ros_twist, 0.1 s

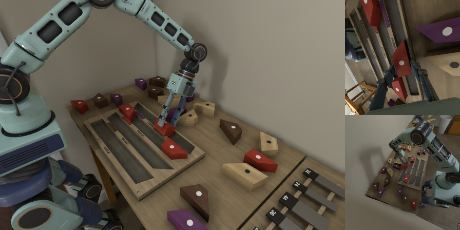R 446 -184 64, -50 -1 -87, 87 0 -50, 54. Base. Camera 75 -695 537, 50 65 -57, 78 -62 -3

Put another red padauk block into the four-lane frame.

twist: {linear: {x: 0.016, y: 0.026, z: 0.000}, angular: {x: 0.00, y: 0.38, z: 0.00}}
gripper: {position: 0.054}
cmd_vel: {linear: {x: 0.000, y: 0.000}, angular: {z: 0.00}}
